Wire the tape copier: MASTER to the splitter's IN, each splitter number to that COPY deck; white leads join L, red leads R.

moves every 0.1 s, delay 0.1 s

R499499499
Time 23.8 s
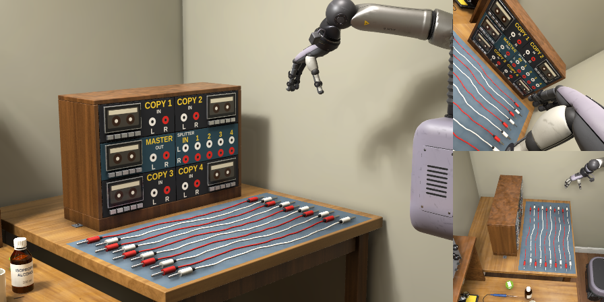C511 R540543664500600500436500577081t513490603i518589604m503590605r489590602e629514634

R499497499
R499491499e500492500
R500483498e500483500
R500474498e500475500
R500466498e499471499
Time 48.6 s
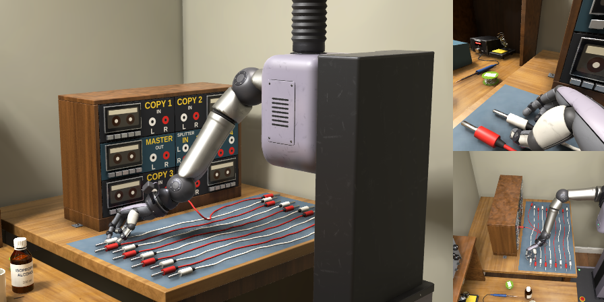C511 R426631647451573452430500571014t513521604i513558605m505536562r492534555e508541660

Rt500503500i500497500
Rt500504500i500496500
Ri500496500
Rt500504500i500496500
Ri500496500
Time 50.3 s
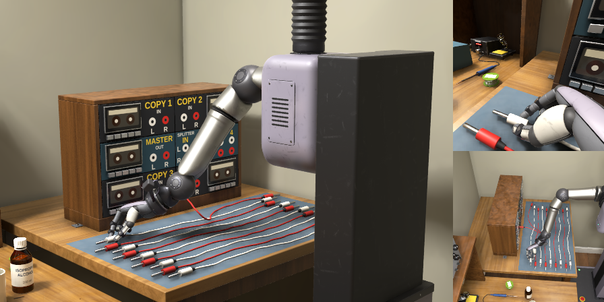C511 R426628647451573452430500572003t513528604i514550605m505537557r492534551e508539660

R517455510504525500500
R519465510505534499500t501508497i501492497m500500498r500501498
R520476510506539499500t501510496i501491496m500501498r500501498
R521483511507542499500t501512496i501489496
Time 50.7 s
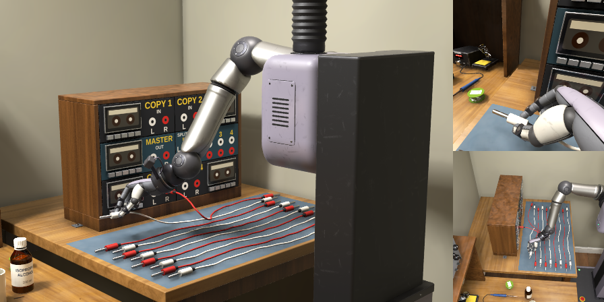C511 R430614650442574466447498585003t513528604i514550605m505537554r492534549e506521656

R524487513507543499500t502513495i502487495r500501499e488492480
R527490516507543499500t502515495i503486495r500501499e492501489
R532493520507543499500t502517494i503484493
R537495523507543499500
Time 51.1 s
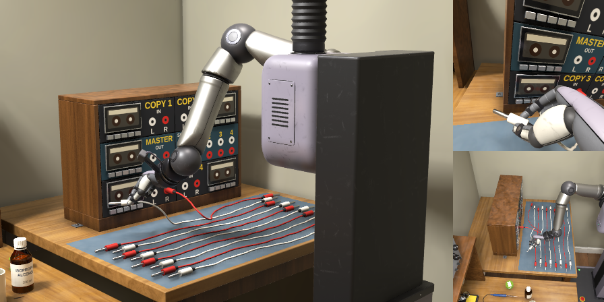C511 R436609656434575500490491599002t513528604i514549605m505538553r492536547e502516648

R541496527507543499500i502483493
R544497531506543500500
R544500536506543500500
R541503540506541500500
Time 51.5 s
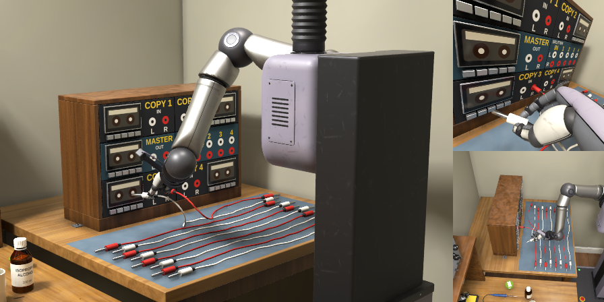C511 R449608665443574535536484592002t513529604i515549605m505538553r492536547e500518647

R525510541505532500500
R507516540503522500500t502512496i500489496
R493519535502511500500t502507498i499493498
R487517529
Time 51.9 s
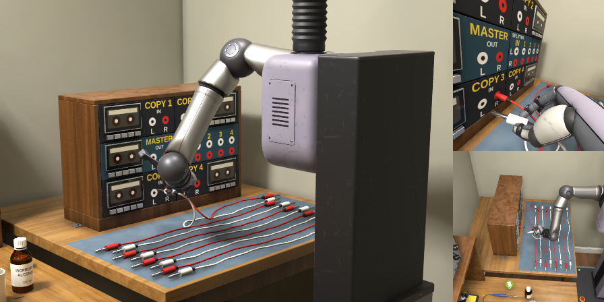C511 R459610679461572558568480571002t513528604i515549605m505538553r492536547e501525650

R490511518
R494505509
R498501502500500500500
Rt500507498
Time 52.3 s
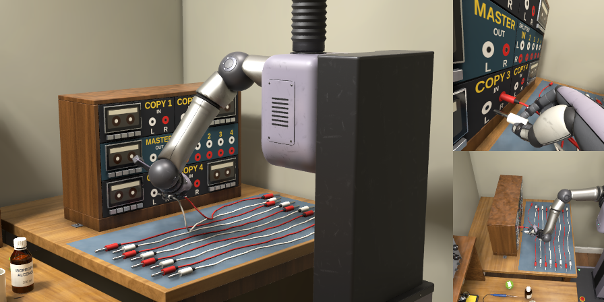C511 R456615687464571560571479568003t515528604i513550605m505538553r492536547e500532651

hold
hold
R497500503501498501500
R495501507502496502500
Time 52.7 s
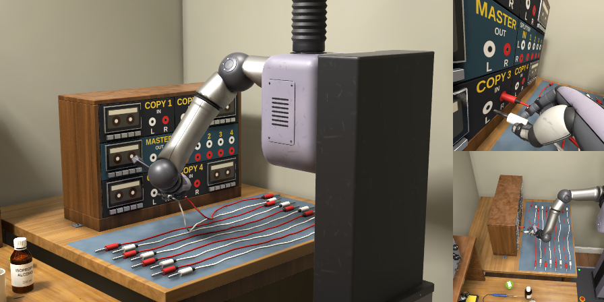C511 R455615687464572560571479568003t514528604i513550605m505538553r492536547e500532651

R492501511502495502500
R490500512
R489499512
R489500511
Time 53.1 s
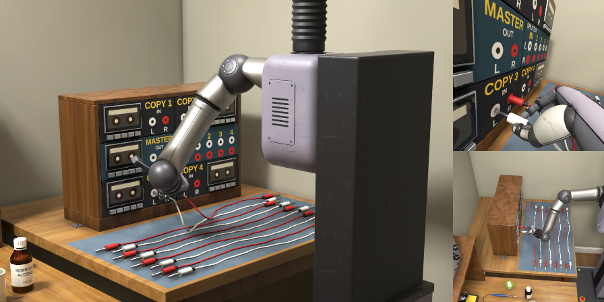C511 R453615690460570559568479570003t514528604i513550605m505538553r492536547e500533651

R490500509
R490499509t500508498i501491497
R492500508t501510497i501489496
Rt502512496i502488495
